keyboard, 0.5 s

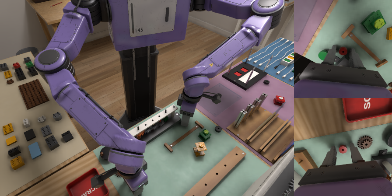R -45 587 205, 0 100 0, -61 0 80, 44. L 161 586 465, 0 100 0, -38 0 -92, 43. Base. Camera 1404, 0 71 71, 100 0 0

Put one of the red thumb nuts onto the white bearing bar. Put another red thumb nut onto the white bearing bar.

R> x44 L> f1 x42
